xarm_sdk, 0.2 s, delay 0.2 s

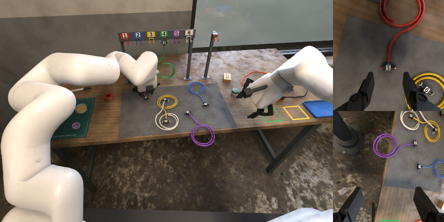R 493 -308 189, 10 43 -90, 92 31 25, 89. L 705 131 70, 32 15 -93, 41 -91 0, 54. Camera -22 2 704, 68 2 -73, 3 -100 0
right.set_servo_cartesian([493.0, -308.3, 189.2, 164.2, -21.1, 114.6])
right.set_gripper_position(850)
left.set_servo_cartesian([705.4, 130.8, 70.1, -179.8, -21.0, 24.4])
left.set_gripper_position(517)

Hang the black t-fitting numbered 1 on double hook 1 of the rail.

right.set_servo_cartesian([493.1, -308.4, 189.2, 164.2, -21.1, 114.6])
left.set_servo_cartesian([706.4, 131.8, 67.2, -179.8, -20.8, 24.3])
